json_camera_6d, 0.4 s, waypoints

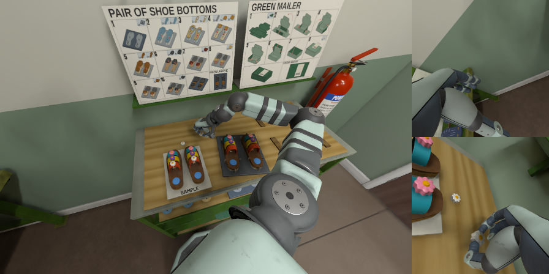R -22 -12 685, -1 64 77, -85 -41 33, 9, tips 15 24 90, 15 53 92, 5 37 56, -9 35 50. L -529 238 252, 0 65 76, 66 57 -49, 81, tips 13 10 103, 18 -89 104, 3 -89 105, -11 -90 102. Base. Head -41 49. Camera 1453, 0 -65 -76
{"right": {"position": [-0.022, -0.012, 0.685], "rotation": [-0.531, 0.651, -0.542, -0.847, -0.414, 0.333], "gripper": 0.009, "thumb": [0.015, 0.024, 0.090], "index": [0.015, 0.053, 0.092], "middle": [0.005, 0.037, 0.056], "ring": [-0.009, 0.035, 0.050]}, "left": {"position": [-0.529, 0.238, 0.252], "rotation": [0.752, -0.499, 0.430, 0.659, 0.570, -0.491], "gripper": 0.081, "thumb": [0.013, 0.010, 0.103], "index": [0.018, -0.089, 0.104], "middle": [0.003, -0.089, 0.105], "ring": [-0.011, -0.090, 0.102]}, "base": [0.000, 0.000, 0.000], "head": [-0.719, 0.859]}

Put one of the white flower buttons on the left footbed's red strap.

{"right": {"position": [0.070, 0.011, 0.620], "rotation": [-0.257, 0.737, -0.625, -0.966, -0.206, 0.155], "gripper": 0.000, "thumb": [0.014, 0.027, 0.089], "index": [0.016, 0.048, 0.090], "middle": [0.005, 0.037, 0.056], "ring": [-0.009, 0.035, 0.049]}, "left": {"position": [-0.530, 0.238, 0.252], "rotation": [0.752, -0.500, 0.429, 0.659, 0.570, -0.491], "gripper": 0.081, "thumb": [0.013, 0.010, 0.103], "index": [0.018, -0.089, 0.104], "middle": [0.003, -0.089, 0.105], "ring": [-0.011, -0.090, 0.102]}, "base": [0.000, 0.000, 0.000], "head": [-0.719, 0.859]}
